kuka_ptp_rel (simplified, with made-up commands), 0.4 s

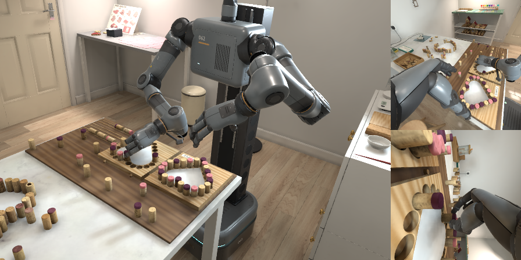R joints 35 18 -73 89 -29 -90 47, 558 -25 64, 41 -64 -65, 91 36 22, 6, tips 17 31 123, 25 62 124, 6 45 64, -13 42 57. L joints 21 60 8 101 99 -97 3, 512 328 282, -36 -36 -86, -82 57 10, 96, tips 17 13 122, 29 -106 123, 6 -107 125, -18 -107 121. Torso joints 630. Base. Camera 1107 771 675, -67 -58 -47, -68 74 6

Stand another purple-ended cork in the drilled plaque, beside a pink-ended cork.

R: PTP_REL {A1 -0.14, A2 -0.12, A3 -0.16, A4 -0.65, A5 -0.16, A6 0.44, A7 0.43}
R: GRIP(0.0)
R: SET_thumb({thumb_x -0.3, thumb_y -2.2, thumb_z 0.2})
R: SET_index({index_x 0.0, index_y 1.2, index_z 0.5})
R: SET_ring({ring_x -0.2, ring_y 1.4, ring_z -0.1})
L: PTP_REL {A1 0.05, A2 -0.01, A3 -0.06, A4 -0.03, A5 -0.03, A6 0.01, A7 0.01}
